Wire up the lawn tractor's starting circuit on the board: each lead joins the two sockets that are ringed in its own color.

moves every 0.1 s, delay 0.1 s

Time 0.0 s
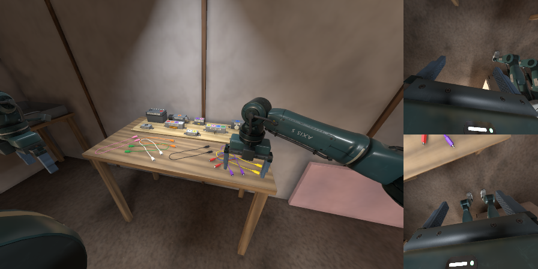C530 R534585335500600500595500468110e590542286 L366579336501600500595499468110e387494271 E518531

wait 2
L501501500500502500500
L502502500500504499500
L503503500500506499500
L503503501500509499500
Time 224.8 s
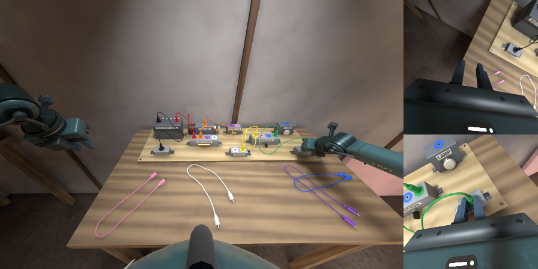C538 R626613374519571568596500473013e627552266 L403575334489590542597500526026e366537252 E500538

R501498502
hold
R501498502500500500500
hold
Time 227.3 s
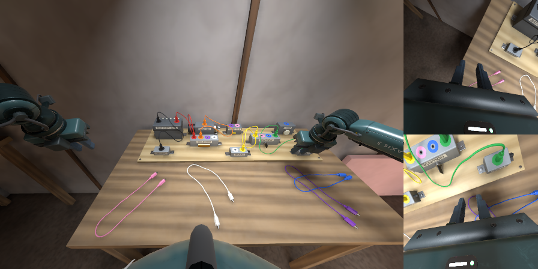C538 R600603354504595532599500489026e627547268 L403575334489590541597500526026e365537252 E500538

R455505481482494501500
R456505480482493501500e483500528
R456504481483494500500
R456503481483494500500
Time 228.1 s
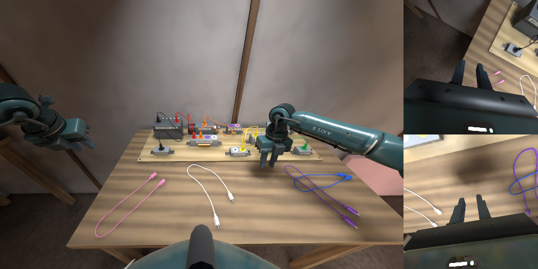C538 R561606338502598481600500507026e610550292 L403574334489590541597500526026e365537252 E500538

R457503481483493498500e463501527
R458502481483494498500e461495526
R457501481483494497500e456489526
R458503481482494497500e452488524
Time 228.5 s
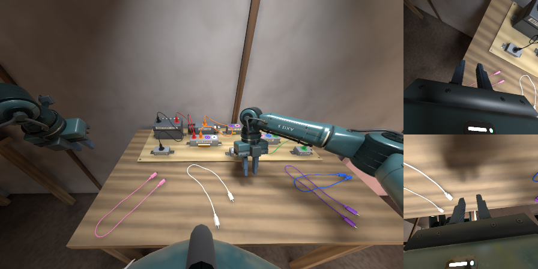C538 R543608330508590457599500517026e594550303 L403575334489590542597500526026e365537252 E500538

R461505482483494496500e450492520
R473512484486495496500e460505512
R488519486489496497500e476514504 L500500500
R499520489492498499500
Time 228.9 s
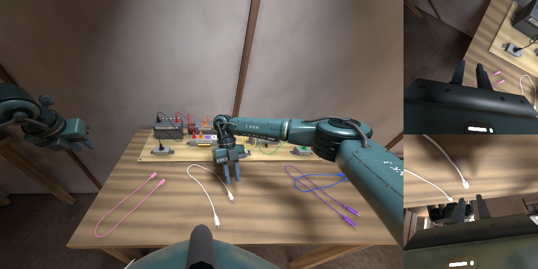C538 R527610322517576438597499526026e575548311 L403575334489590541597500526026e366537252 E500538

R501516493496499500500
R501510497
R501506498
hold
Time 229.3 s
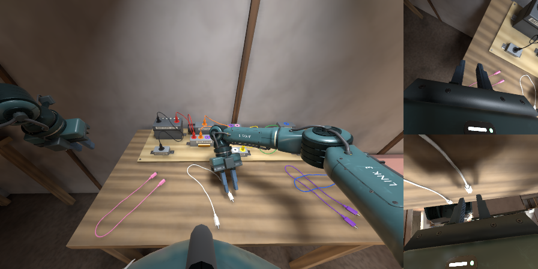C538 R527617319520571432596500528026e572553311 L403575334489590541597500526026e365537252 E500538

R500501500
hold
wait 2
R500503499500499499500
R500506497
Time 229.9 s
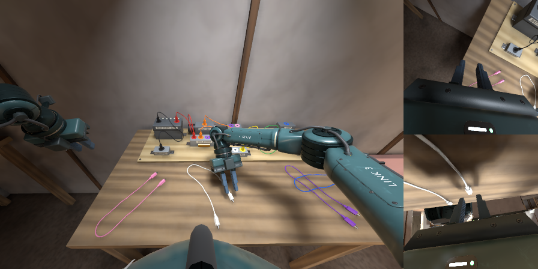C538 R527618318520571433596500528026e572553311 L403575334489590541597500526026e365537252 E500538

R500508497499499500500
R500509497499499500500
R500510499
R500510500
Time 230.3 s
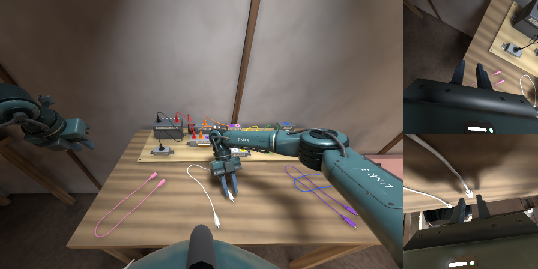C538 R527621317521571432596500529026e571555311 L403575334489590541597500526026e365537252 E500538

R500508500
R500506500
hold
hold
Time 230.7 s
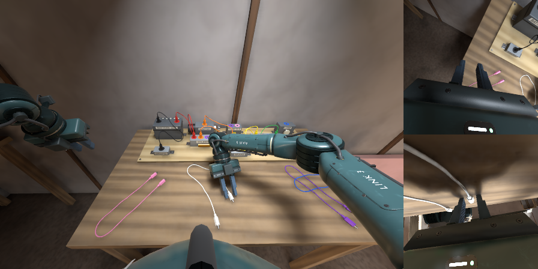C538 R527624317521571432595499530026e570557311 L403575334489590541597500526026e365537252 E500538

R500501500500500500474
hold
hold
hold
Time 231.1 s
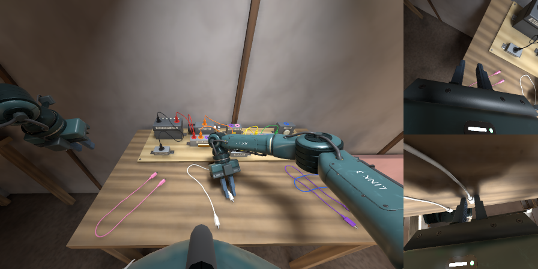C538 R527624317521571432595500530018e569557311 L403575334489590542597500526026e365537252 E500538

hold
hold
R501489503502499501500
R500478507505499502500
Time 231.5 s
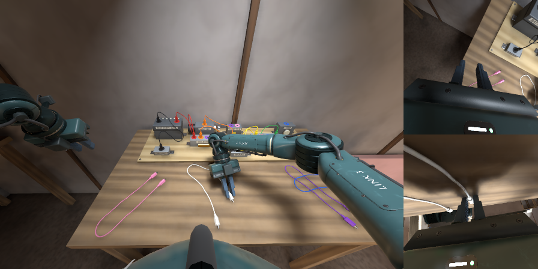C538 R527624317521571432595500530013e569557311 L403575334489590541597500526026e365537252 E500538

R498471511511499503500
R497471515515498505500
R496474523517497506500
R495479529518497507500
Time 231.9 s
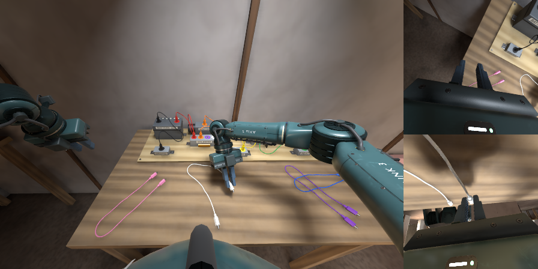C538 R526612323518583447595500532013e575549311 L403575334489590541597500526026e365537252 E500538

R493485533518497507500
R493488535518497507500
R492489536518498507500e503485500
R492489537518498507500
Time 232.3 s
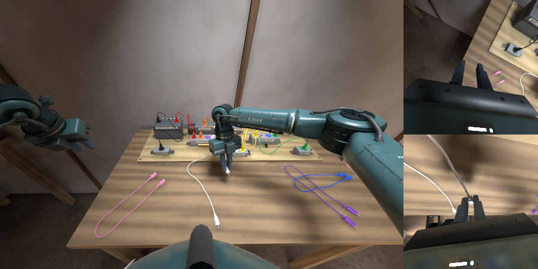C538 R523606337511595471593500536013e578542311 L403575334489590541597500526026e365537252 E500538

R492488537518497507500
R492488537518497508500
R492487537518497508500
R492488536518497508500
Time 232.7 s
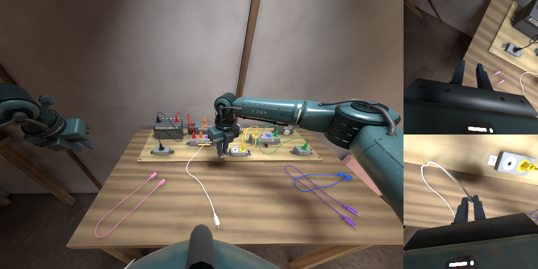C538 R520601351502600494592500539013e579537311 L403575334489590541597500526026e365537252 E500538

R491487536518497508500
R491486536517497509500
R492486537517497509500
R492487537518497509500
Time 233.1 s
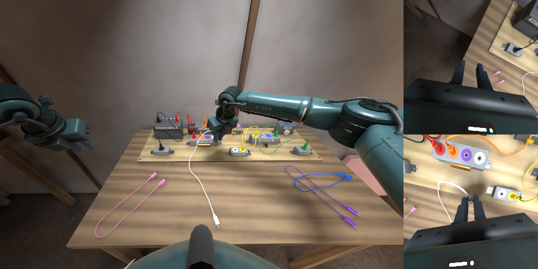C538 R516595369488597522590501544013e581536310 L403575334489590541597500526026e365537252 E500538

R492488536518497509500
R494492535517497509500
R499504531517497510500
R504516525516498510500
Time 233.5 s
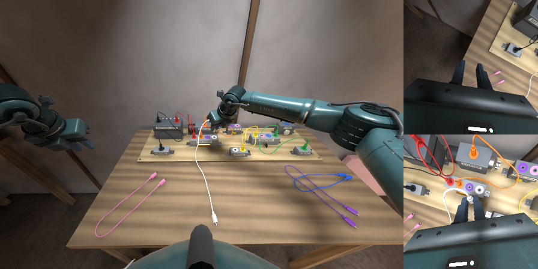C538 R513591384475586545588501548013e583538310 L403575334489590542597500526026e365537252 E500538

R507520516514498508500
R506519509511498506500
R505515505507499504500
R505513503504499502500
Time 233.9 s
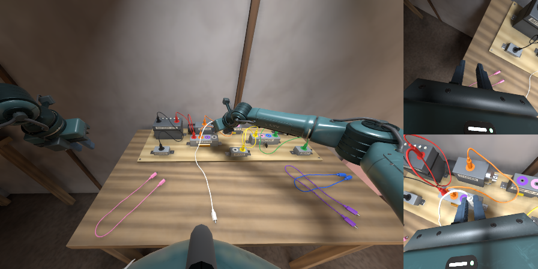C538 R516599390464573559586501551013e588546307 L403575334489590541597500526026e365537252 E500538

R503508502
R502505501
hold
R500501500
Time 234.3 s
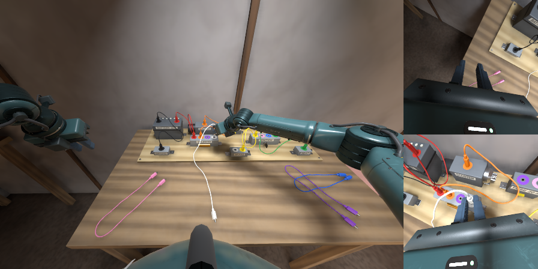C538 R517602391463571560586501552013e590549306 L403575334489590541597500526026e365537252 E500538

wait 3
R499501500
R498502501499500500500
R497504501498500500500
R498505501
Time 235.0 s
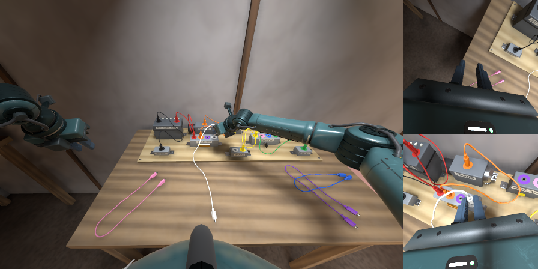C538 R516603391463571560586501552013e589549306 L403575334489590541597500526026e365537252 E500538

R499506500
R500505500
R500504500
R500505500
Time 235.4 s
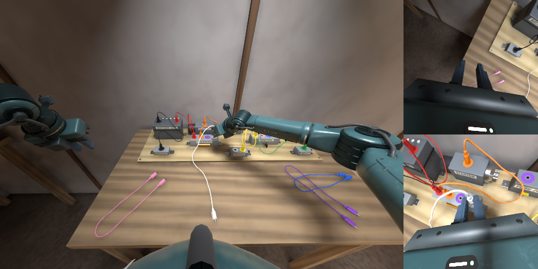C538 R516604391463572559586502552013e588550307 L403575334489590541597500526026e365537252 E500538

R500506500
R500506500
R500507500
R500508500
